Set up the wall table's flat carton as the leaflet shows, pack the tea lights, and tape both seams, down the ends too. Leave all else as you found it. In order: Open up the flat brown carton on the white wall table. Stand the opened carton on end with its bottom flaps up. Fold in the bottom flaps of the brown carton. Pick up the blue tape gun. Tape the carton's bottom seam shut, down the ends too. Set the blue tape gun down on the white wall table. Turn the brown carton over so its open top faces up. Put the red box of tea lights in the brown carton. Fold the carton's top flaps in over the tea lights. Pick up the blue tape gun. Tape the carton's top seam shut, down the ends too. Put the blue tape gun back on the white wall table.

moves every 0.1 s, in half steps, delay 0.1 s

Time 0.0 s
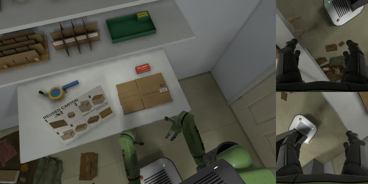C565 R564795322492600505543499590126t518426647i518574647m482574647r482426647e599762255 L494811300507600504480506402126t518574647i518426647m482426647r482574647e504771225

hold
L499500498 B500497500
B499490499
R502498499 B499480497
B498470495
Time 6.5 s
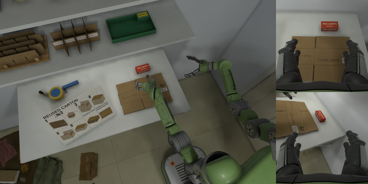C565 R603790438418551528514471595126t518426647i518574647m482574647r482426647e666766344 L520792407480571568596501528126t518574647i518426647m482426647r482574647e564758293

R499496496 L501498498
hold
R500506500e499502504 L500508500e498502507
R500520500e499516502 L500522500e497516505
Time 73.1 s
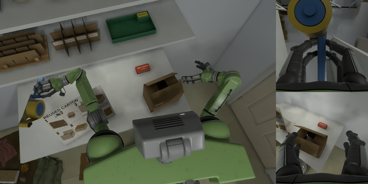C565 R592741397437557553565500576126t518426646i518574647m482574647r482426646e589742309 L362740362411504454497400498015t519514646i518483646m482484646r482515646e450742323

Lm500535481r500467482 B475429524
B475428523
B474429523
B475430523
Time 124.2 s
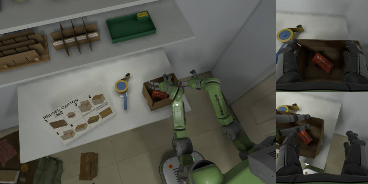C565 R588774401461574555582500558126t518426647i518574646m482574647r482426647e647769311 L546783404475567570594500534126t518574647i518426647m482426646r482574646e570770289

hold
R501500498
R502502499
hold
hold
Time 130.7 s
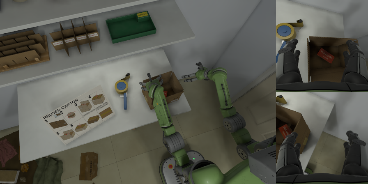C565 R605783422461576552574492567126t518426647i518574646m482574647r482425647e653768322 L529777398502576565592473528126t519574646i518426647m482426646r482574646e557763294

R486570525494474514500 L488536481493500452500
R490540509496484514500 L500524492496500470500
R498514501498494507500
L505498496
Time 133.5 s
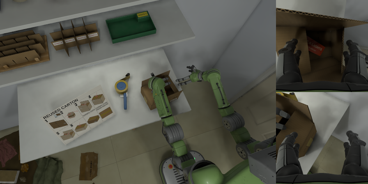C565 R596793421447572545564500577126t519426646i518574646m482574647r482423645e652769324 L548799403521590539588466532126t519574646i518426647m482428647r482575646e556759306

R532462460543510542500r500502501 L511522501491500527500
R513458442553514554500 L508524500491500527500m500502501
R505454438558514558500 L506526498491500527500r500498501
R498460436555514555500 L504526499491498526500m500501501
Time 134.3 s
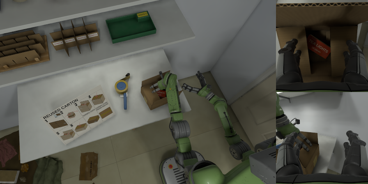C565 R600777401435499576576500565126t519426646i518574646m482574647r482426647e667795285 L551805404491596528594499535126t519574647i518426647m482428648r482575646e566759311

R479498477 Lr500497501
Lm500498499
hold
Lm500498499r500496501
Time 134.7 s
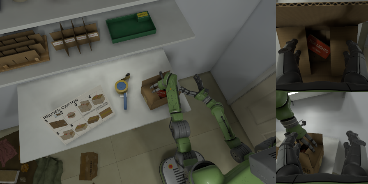C565 R595777397435497576576500565126t519426646i518574646m482574647r482426647e668795280 L551806404490596528594499535126t519574647i518426647m482428647r482574646e567759311

R498500501 Lm500498499
R495512510500496500500 Lm500498499
R493526521500492500500 Lr500497502
R495530520502492499500
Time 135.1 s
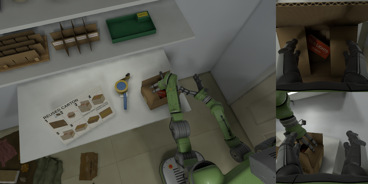C565 R595778398434496575575500566126t519426646i518574646m482574647r482426647e667796281 L551806404490596528594499535126t519574647i518426647m482426646r482574646e567759311

R499526511 Lm500499500
R494516516 Lr500496502
R487508529
R482508540r500501500
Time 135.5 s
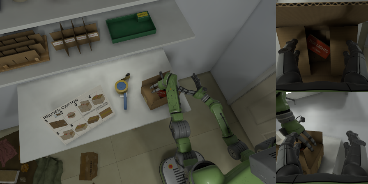C565 R594782402432495573573500568126t519426646i518574646m482574647r482425646e666799285 L551805404490596528594499535126t519574647i518426647m482425646r482574647e567759311

R481512543
R479518543r500503501 Lm500501501
R481524541499502496500r500504502
R481530541496502493500r500505502 L497510497m500502501r500497501
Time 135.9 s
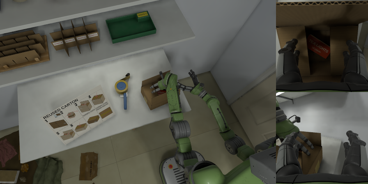C565 R590783410431496572572501569126t519426646i518574646m482574647r482423645e663799293 L551805404490596528594500535126t519574647i518426647m482424646r482574647e567759311

R481532537495502489500 Lr500497500
R488524522r500506502
R494514508r500505502 Lm500502500
R500508500r500504502
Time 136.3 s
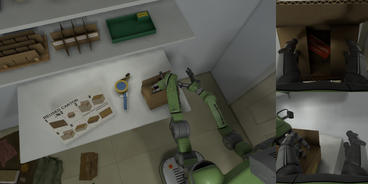C565 R587788416431501573573501569126t519426646i518574646m482574647r482426646e660797300 L551806404490596527594500535126t519574647i518426647m482425647r482575646e567759311

hold
R500506500 L495502497
R498510507498500494500 L482480497500496500500m500502501r500495502
R494516514496500493500 L468452499500492500500m500502501
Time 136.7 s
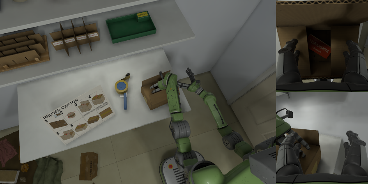C565 R587788417431502573573501569126t519426646i518574646m482574647r482426646e660797300 L550805404490596527593500536126t519574647i518426647m482427646r482572647e566758312

R493524519493500491500 L461432503502492501500r500500501
R491530519493500490500r500504502 L463426509502494501500m500499500r500503500
R491534519492500488500 L473424520514498506500r500503499
R493540519490500486500 L481422535529500513500
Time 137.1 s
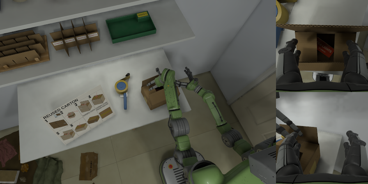C565 R585792420431508572572501569126t519426646i518574646m482574647r482426647e658795304 L543792405488595528592500540126t519574647i518426647m482427647r482573647e564752313

R494542514490500486500 L484436546538500516500
R495542512492500488500 L484446559543500519500
R498542507493500490500 L478472569540500518500
R499540504493500491500 L473488572536500517500
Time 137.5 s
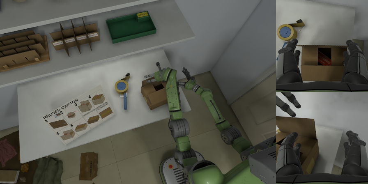C565 R584800424432518571572501569126t519426646i518574646m482574647r482426647e657793308 L539780416477583552592500540126t519574647i518426647m482426647r482574647e564754312

R501528502496500493500 L479496550524500510500
Rr500504501 L493500519512500505500
L501498502
hold
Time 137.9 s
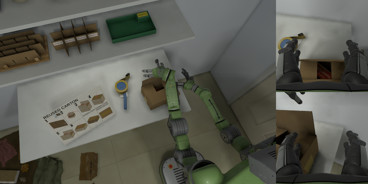C565 R584804424432522570572501569126t519426646i518574646m482574647r482426647e656792309 L535779425473573562592500540126t519574647i518426647m482426647r482574647e564757314

Rr500503501
hold
hold
Rr500502501 L501526496502500501500
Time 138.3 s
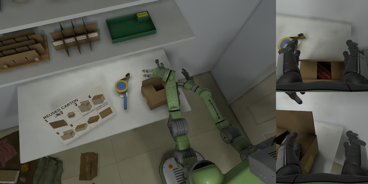C565 R584804424432522570572501569126t519426646i518574646m482574647r482427647e656792309 L535779425473573562592500540126t519574647i518426647m482426647r482574647e564758314

L504548491507498502500
Rr500502501 L511548472
R501504498 L518528455
L523518443
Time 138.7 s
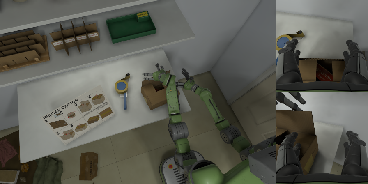C565 R584804424432522570572501569126t519426646i518574646m482574647r482426647e656792309 L536786422471571564591500541126t519574647i518426647m482426647r482574647e565764310

R503498495502500499500 L525524443
R504476491507500504500 L520528453
R506452486513500509500 L516530462
R510436476516500514500r500501500 L513530471494502500500
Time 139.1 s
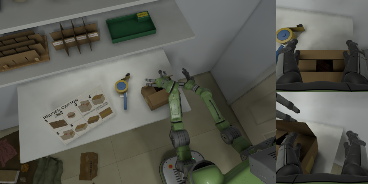C565 R584800423432518571572501569126t519426646i518574646m482574647r482427647e656792308 L540789412471570565591499541126t519574647i518426647m482426647r482574647e568772301

R515428471519498515500 L510532478489502497500
R518428474513494509500 L506538486486500496500m500501500
R518432482502490499500r500499499 L505548488481500493500
R516438499487482485500r500498499 L504562491477502492500e494500523
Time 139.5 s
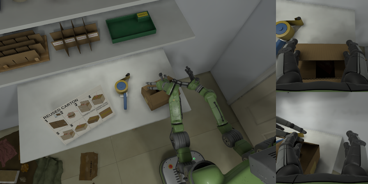C565 R587786419429507570570500571126t519426646i518574646m482574647r482428647e659794303 L542795408473575560591499541126t519574647i518426647m482426646r482575646e568773298

R516446514478478475500e500466529 L502560493477502492500e494498523
R513464515482484480500 L498522501494500500500
Rr500499500 L493472510512500507500
R500496500497498497500 L490438522524500510500m500502501
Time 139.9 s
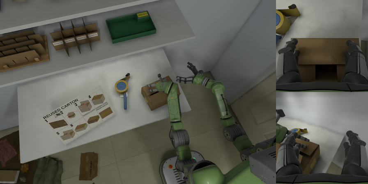C565 R590778420424523560562500579126t519426646i518574646m482574647r482426646e659787311 L543801408476581554591500541126t519574646i518426647m482425646r482576646e568773301

Re499484498 L487432527522500510500r500497502e501502502
L490426522515500508500r500497502
L494426514507500504500m500499500r500499501
L498450507m500499500
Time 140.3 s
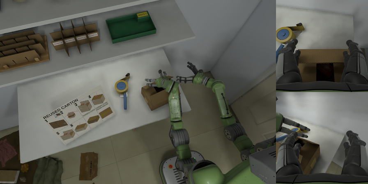C565 R590778420424524560562500579126t519426646i518574646m482574647r482426646e659785312 L540787413472572564591500541126t519574646i518426647m482427647r482574647e568772302

Lr500500499
L499498498
hold
hold
Lr500501500
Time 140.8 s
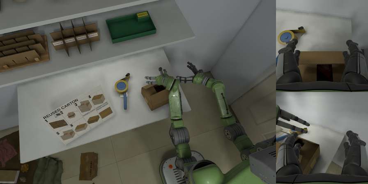C565 R589778420424524560562500579126t519426646i518574646m482574647r482426646e659785312 L540783414472571564591500541126t519574646i518426647m482426647r482573647e567769304

hold
R501498498 L499498496
hold
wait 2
B500496502
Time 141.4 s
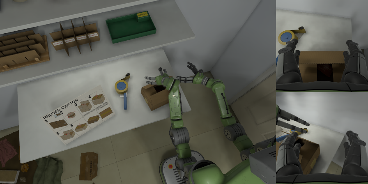C565 R590778420424524560562500579126t519426646i518574646m482574647r482426646e659785311 L540783414472571564591500541126t519574646i518426647m482426647r482574647e567769303

B501486508
B502476515
L508498500501500502500 B502474516
B501483510
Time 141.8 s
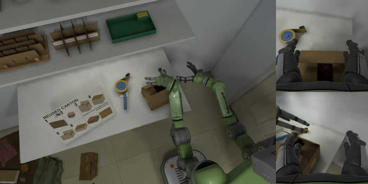C565 R590778421422524558559499580126t519426646i518574646m482574647r482426646e662785314 L540783413470571563590500543126t519574646i518426647m482426647r482574647e571769304

L504498499
hold
hold
hold
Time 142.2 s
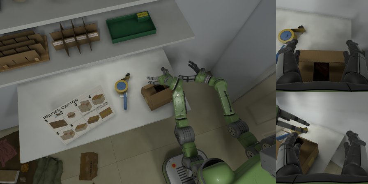C565 R592778422421524557559500581126t519426646i518574646m482574647r482426646e665785316 L542783414469571563590500544126t519574646i518426647m482426647r482574647e574769304

hold
hold
hold
hold
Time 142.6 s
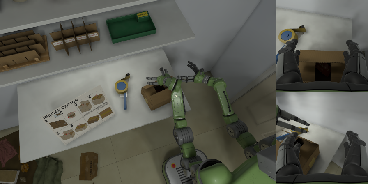C565 R591778422421524557559500581126t519426646i518574646m482574647r482426646e665785316 L542783413469571563590500544126t519574646i518426647m482426647r482574647e574769304

hold
hold
R478488488499498496500 L464482492496510495500t500496500i500504500m500504500r500496500
R458482477498498494500 L431468484493518490500t500490500i500510500m500510500r500490500
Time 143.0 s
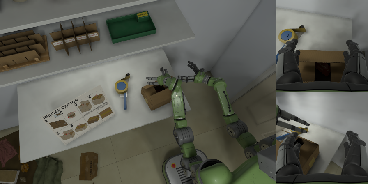C565 R591778422421524557559500581126t519426646i518574646m482574647r482426646e665785316 L542783413469571563590500544126t519574647i518426647m482426647r482574647e574769304

R441482469496496495500 L404464476492518488500t500488500i500512500m500511500r500488500
R434492467496496495500 L396478470495516489500t500490500i500511500m500511500r500489500
R434498467496496495500 L393486466497514490500t500493500i500511500m500511500r500489500
R436500466496494495500 L392494464497512490500t500495500i500511500m500511500r500489500
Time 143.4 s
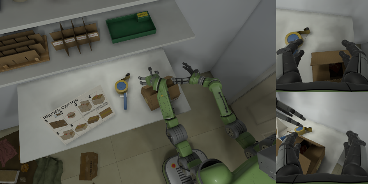C565 R579776416421529554556499583126t519426646i518574646m482574647r482426646e661782316 L523778409483576563595495532104t519560647i518441647m482440647r482560647e562763305

R440500465497494497500 L396502463496510493500t500495500i500511500m500510500r500489500
R440502465497494497500 L397512461496512495500t500494500i500511500m500510500r500489500
R440502465497496497500 L401524458495512497500t500493500i500511500m500511500r500489500
R438500466497496497500 L402540457494512500500t500492500i500509500m500511500r500490500
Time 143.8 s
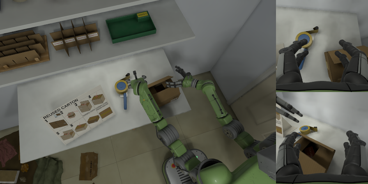C565 R566776409420532550553500585126t519426646i518574646m482574647r482426646e656781315 L501779401492578562597491524083t519553647i518454647m482453647r482546647e549758303

R438502464497496497500 L414562460490514503500t500491500i500505500m500504500r500495500
R440502463499496498500 L430580466488514503500t500491500i500503500m500504500r500497500
R440502465499496498500 L451596474487516506500t500501500m500501500
R443502467497496497500 L468604482486516510500t500496499i500512498m500513498r500488498
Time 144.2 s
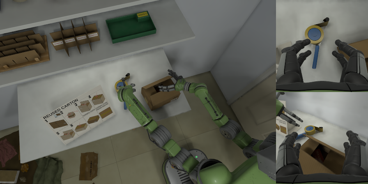C565 R553777402420535548551499586126t519426646i518574646m482574647r482426646e651779314 L484793394498583556599493515065t519542647i518461647m482460647r482539647e538756302

R449500469497496497500e480488504 L487598491489516512500t500498500i500501500m500501500r500499500e488528510
R463502473e477492500 L496580495492512509500t500495500i500498500r500502500e496518507
R480500483e486496502 L501544498m500495500
Re493498504 L503512497
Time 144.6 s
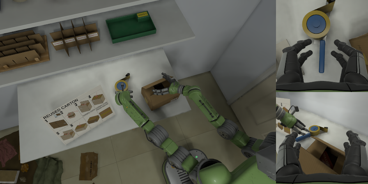C565 R543778396419537546550500587126t519426646i518574646m482574647r482426646e646777314 L481812392499586550600499505060t519539647i518464647m482463647r482537647e534760303

L503498497501500502500
R504496499
hold
hold
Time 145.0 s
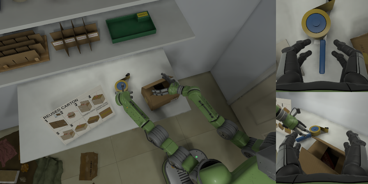C565 R543778396419537546549500587126t519426646i518574646m482574647r482426646e645777314 L481813392498586550600500504060t519538647i518462646m482462646r482538647e535761303

hold
R504498499 L506496498
R506498500
hold
hold
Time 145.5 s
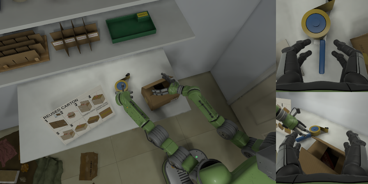C565 R543778396419537546549500587126t519426646i518574646m482574647r482426646e645777314 L481813392498586550600500505060t519538647i518462646m482462646r482538647e535761303

hold
L506522498t500497500i500503500m500503500r500497500
L506546500t500495500i500505500m500505500r500495500
L508554498500502500500t500495500r500495500
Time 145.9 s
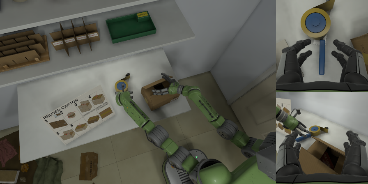C565 R543778396419537546549500587126t519426646i518574646m482574647r482426646e645777314 L481816392498587550600500505058t519537647i518463647m482463646r482537647e535761303

L504542499t500495500i500505500m500505500r500495500
L503538497t500495500i500505500m500505500r500495500
L504534499t500495500i500505500m500505500r500495500
L503522497t500495500i500505500m500505500r500495500
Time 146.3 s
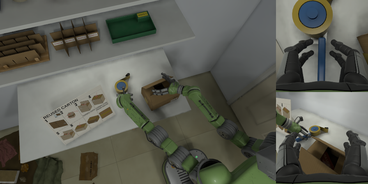C565 R543778396419537546549500587126t519426646i518574646m482574647r482426646e645777314 L482826392499586550600499504045t519530647i518469647m482469646r482531647e535765303

Lt500495500i500505500m500505500r500495500
Lt500495500i500505500m500505500r500495500
Lt500495500i500505500m500505500r500495500
Lt500495500i500505500m500505500r500495500
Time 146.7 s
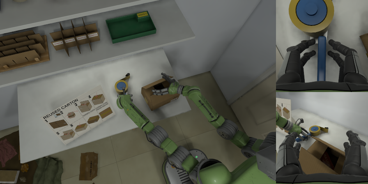C565 R543778396419537546549500587126t519426646i518574646m482574647r482426646e645777314 L482828392498586550600500504033t519524647i518475647m482475646r482525647e535766303

Lt500495500i500505500m500505500r500495500
Lt500495500i500505500m500505500r500495500
Lt500495500i500505500m500505500r500495500
Lt500495500i500505500m500505500r500495500
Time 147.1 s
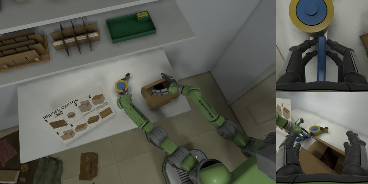C565 R543778396419537546549500587126t519426646i518574646m482574647r482426646e645777314 L482828392498586550600500504021t519518647i518481647m482481646r482519647e535766303

Lt500500499i500501500m500505500r500495500
Lt500494497i500508497m500508497r500492497
Lt500483493i500522490m500521490r500479490
Lt500475488i500534482m500533482r500467482
Lt500474487i500535480m500535480r500465480
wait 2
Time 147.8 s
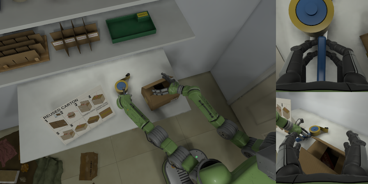C565 R543778396419537546549500587126t519426646i518574646m482574647r482426646e645777314 L482828392498586550600500504016t519515646i518484646m482484646r482515646e535766303

L502494499
hold
hold
hold
R503528497 L503466497
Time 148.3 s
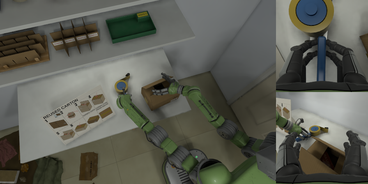C565 R543778396419537546549500587126t519426646i518574646m482574647r482426646e645777314 L481828392499586550600500504016t519515646i518484646m482484646r482515646e535765303

R503558495e501510498 L506436498497502505500e505490503
R504570493501498504500 L514418506491520526500
R505556490505500509500 L528414517485540548500
R508550491505500511500 L548418528482548555500
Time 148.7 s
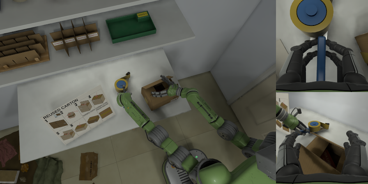C565 R542787396419537546549500587126t519426646i518574646m482574647r482426646e647779312 L482819392495588547600506499016t519515646i518483646m482484646r482515646e536764304

R506546492505500509500 L561422539482546553500
R505546496504500507500 L571432546485540548500
R501542498504500507500 L579436552488536545500
R503542495502500506500 L585442550489534541500i500536480r500467482
